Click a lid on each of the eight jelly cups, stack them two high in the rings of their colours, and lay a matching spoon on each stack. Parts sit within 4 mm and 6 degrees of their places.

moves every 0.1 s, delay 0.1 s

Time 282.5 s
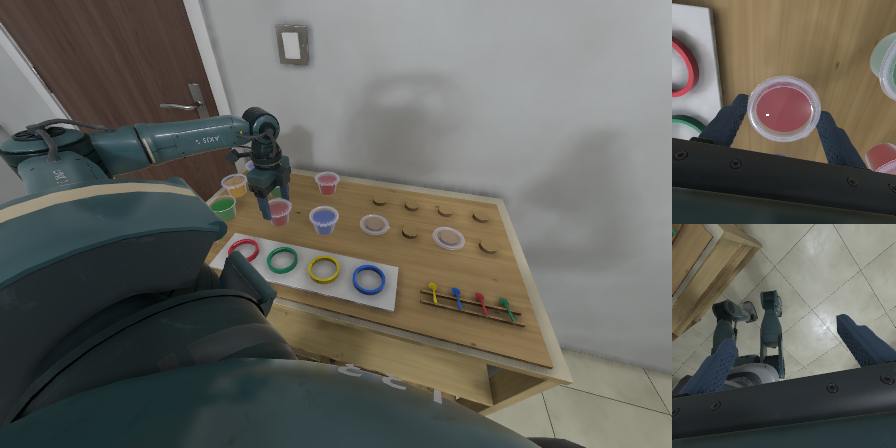C543 R592532228500600501570501429110e604503158 L461600374500600500538500592076e405540325 E545543

hold
hold
hold
L500498500
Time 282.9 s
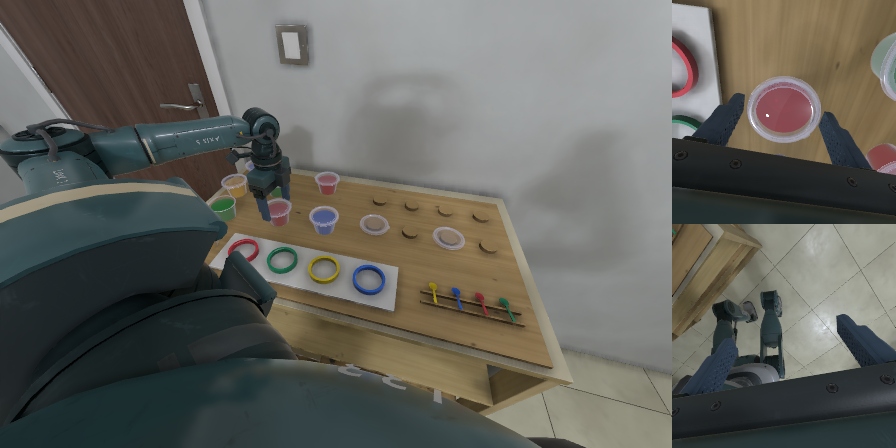C543 R592532228500600501570501429110e604503158 L461600374500600500538500592084e405540325 E545543

L500494500
L500490500
L500492500
hold
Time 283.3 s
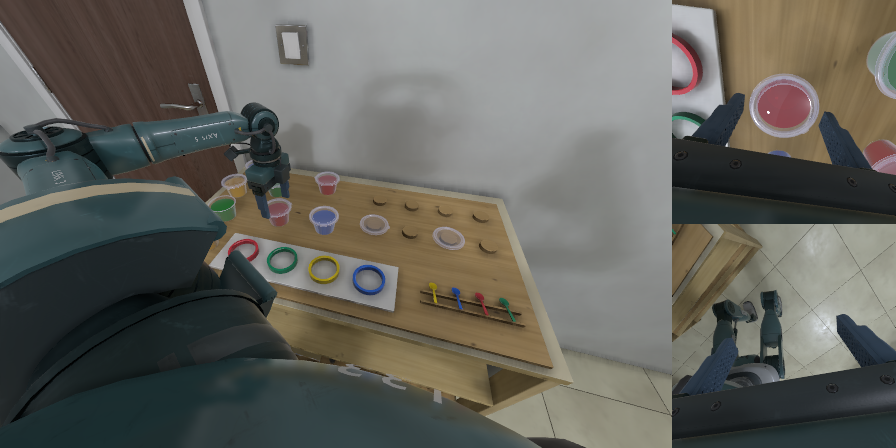C543 R592532228500600501570501429110e604503158 L460597374500600500538500592084e404540325 E545543

hold
hold
L500500500500500500474
hold
hold
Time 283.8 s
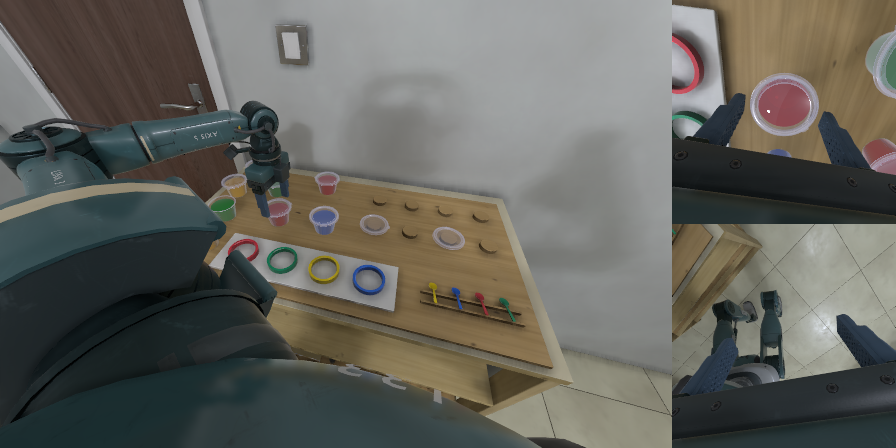C543 R592532228500600501570501429110e604503158 L460597374500600500538500592073e404540325 E545543

hold
hold
hold
L500503500
L500508500
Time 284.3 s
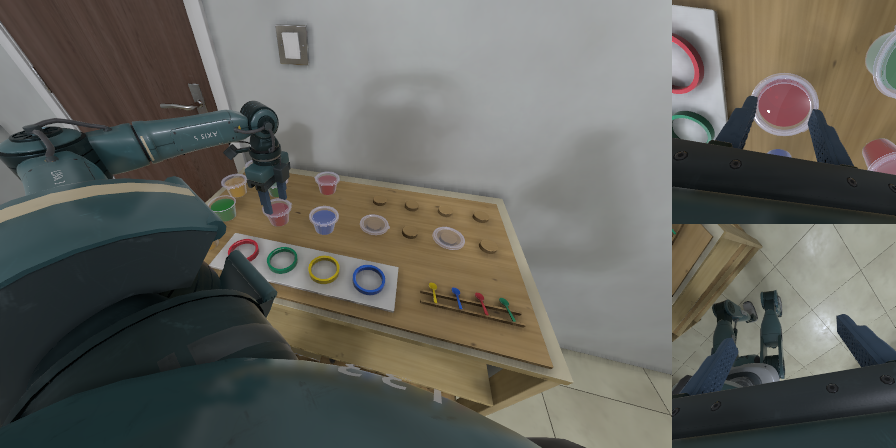C543 R592532228500600501570501429110e604503158 L460597374500600500538500592058e404540325 E545543

L500511500
L500513500
L500515500
L500515500
